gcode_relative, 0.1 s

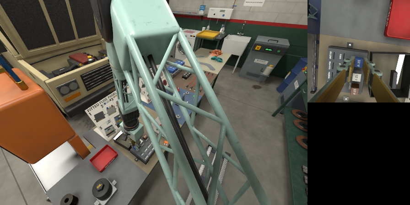R 320 618 78, 0 0 -100, 0 100 0, 27. Camera 47 259 872, 60 44 -67, 59 -80 0

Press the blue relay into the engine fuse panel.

G91 G1 X-0.3 Y-0.3 Z-3.0 A0.0 B0.0 C0.0 S0.0
